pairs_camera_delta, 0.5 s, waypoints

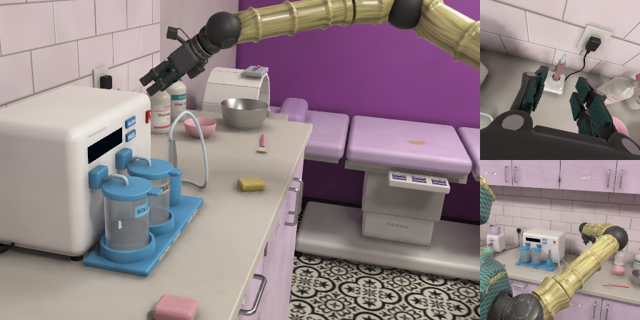R -217 -200 1361, -77 47 43, 32 -30 90, 50. Camera 493, 5 -94 -34

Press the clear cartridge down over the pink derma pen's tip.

position x=+33 y=+0 z=-12 rotation rx=-0.2 ry=+0.2 rz=-0.6
